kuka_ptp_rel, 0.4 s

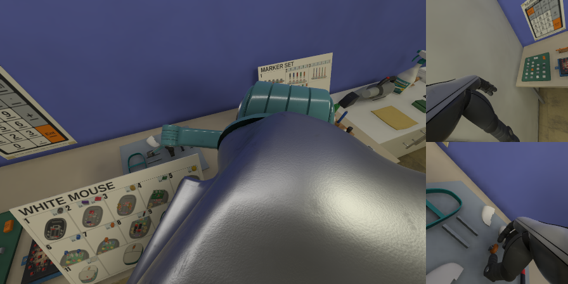R joints -1 36 -9 101 2 -71 64, 412 -426 836, 0 0 -100, 71 -70 0, 18, tips 17 23 107, 17 70 108, 7 44 74. L joints 21 78 18 113 79 -93 19, 400 459 1239, 0 0 -100, -100 0 0, 96, tips 15 12 123, 21 -106 124, 4 -106 125. Torso joints 404. Base. Head -69 51. Camera 66 -71 1454, 23 -59 -78, -93 -36 0

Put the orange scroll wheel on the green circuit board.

R: PTP_REL {A1 0.04, A2 -0.17, A3 -0.13, A4 -0.52, A5 -0.20, A6 0.46, A7 0.06}
R: GRIP(12.1)
R: SET_thumb({thumb_x 1.0, thumb_y 5.0, thumb_z 0.1})
R: SET_index({index_x 1.2, index_y -5.0, index_z 0.1})
L: PTP_REL {A1 0.02, A2 0.03, A3 -0.05, A4 -0.01, A5 0.01, A6 0.03, A7 0.01}
